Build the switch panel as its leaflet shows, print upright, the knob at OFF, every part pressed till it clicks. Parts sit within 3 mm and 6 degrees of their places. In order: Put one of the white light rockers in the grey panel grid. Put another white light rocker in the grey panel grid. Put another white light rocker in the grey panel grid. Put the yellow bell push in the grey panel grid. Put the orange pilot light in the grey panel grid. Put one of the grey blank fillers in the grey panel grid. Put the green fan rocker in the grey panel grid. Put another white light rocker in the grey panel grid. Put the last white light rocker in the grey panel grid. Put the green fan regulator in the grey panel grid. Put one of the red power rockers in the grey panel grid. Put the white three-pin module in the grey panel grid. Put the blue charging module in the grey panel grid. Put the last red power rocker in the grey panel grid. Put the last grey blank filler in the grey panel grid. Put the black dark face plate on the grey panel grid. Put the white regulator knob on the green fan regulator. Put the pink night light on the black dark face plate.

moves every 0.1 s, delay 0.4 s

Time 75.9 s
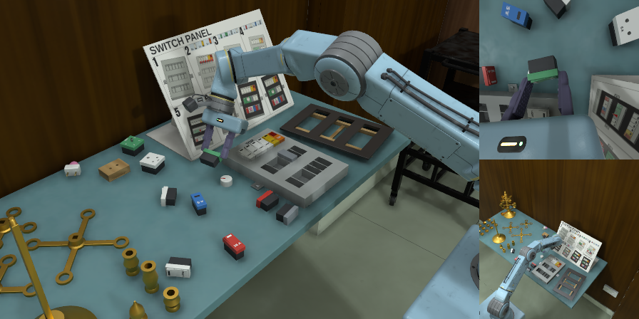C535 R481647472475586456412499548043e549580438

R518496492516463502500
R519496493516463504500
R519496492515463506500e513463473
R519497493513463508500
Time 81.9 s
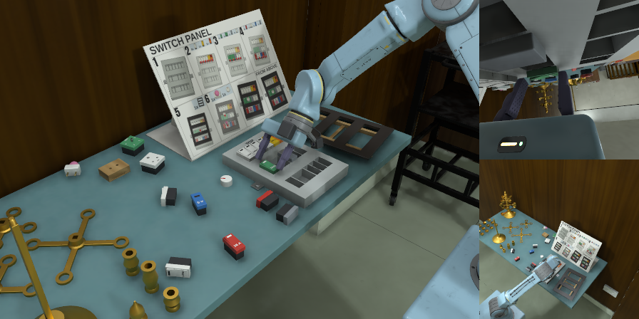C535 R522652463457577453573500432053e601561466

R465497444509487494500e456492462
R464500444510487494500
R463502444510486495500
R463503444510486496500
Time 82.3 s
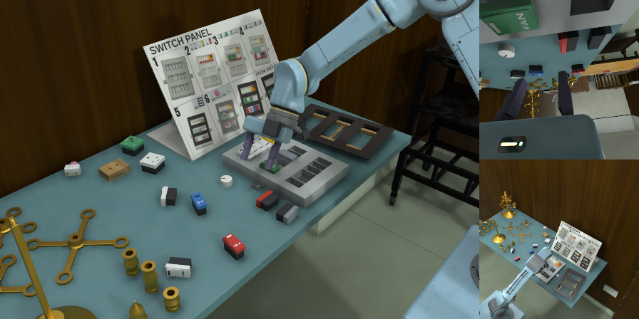C535 R513644447471585456583500445053e592552453

R464506444511486496500
R465509446511487497500
R469512454510488498500
R475513463508489498500
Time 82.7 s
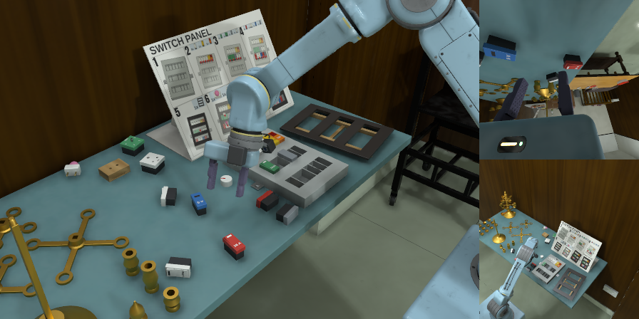C535 R497644423486592464593500462053e573550437

R484513476506492499500
R492511489504495500500
R497507497
hold
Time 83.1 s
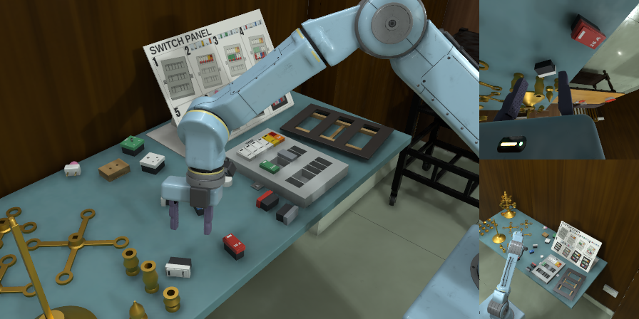C535 R483648402496597477598500481053e556556419

hold
hold
hold
hold
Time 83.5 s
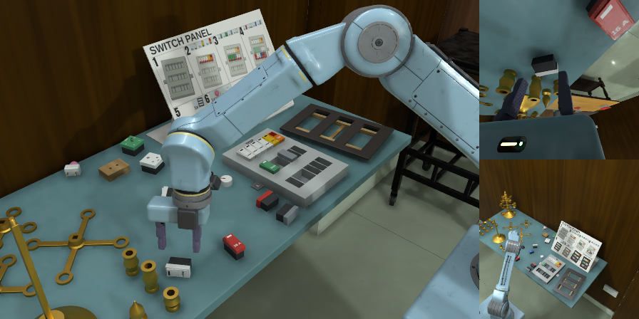C535 R479652397498598482599500487053e550560413

hold
R499503498
R499506496499500500500
R498513493498499500500
R497518491
R497519491
R499516493
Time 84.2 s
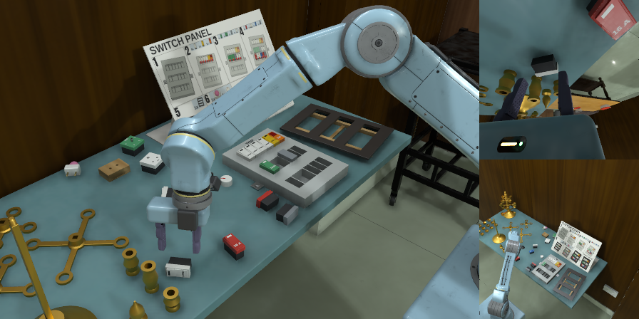C535 R479652396498598482599500487053e550560413

R500512495
R500507497499500500495
R499503499
hold
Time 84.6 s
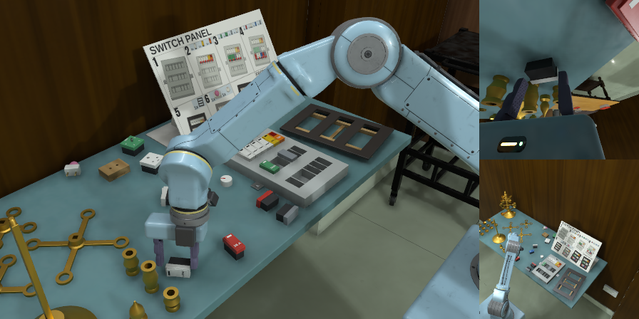C535 R478659393498598480599500488053e547564413

R499500499
R500500499500500500485
R500500500
hold
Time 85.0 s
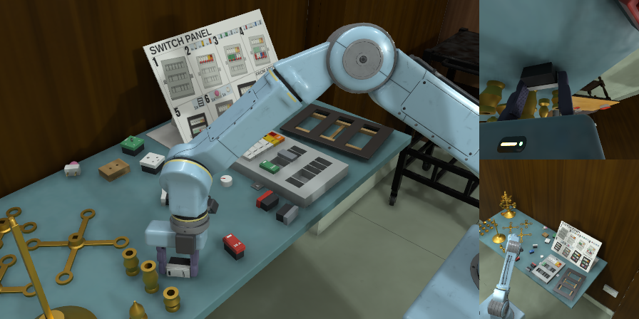C535 R478662392498598479599500488048e545566413

hold
hold
hold
hold
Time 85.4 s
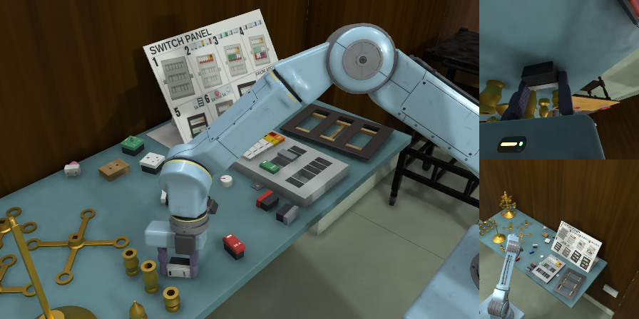C535 R478662392498598479599500488044e545567413

hold
R500493500
R500485503500501500500
R504481516501505500500
R508483531500510500500
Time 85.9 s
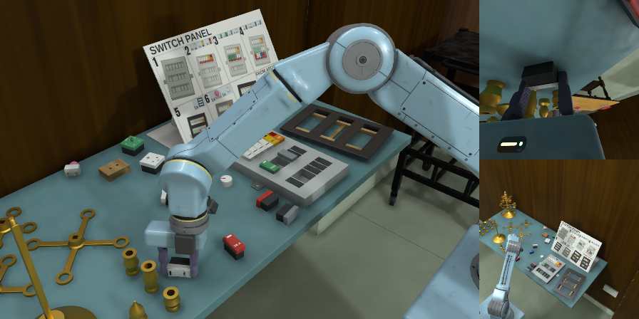C535 R478662392498598479599500488043e545567413

R511491541500513500500
R511502542500513500500
R509513532500510500500
R506518521500506500500
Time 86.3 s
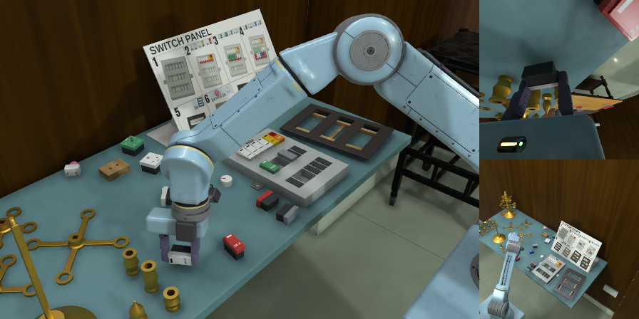C535 R479656396497598480599500483043e548563413

R503517509500503500500
R500512502
R500506500
hold
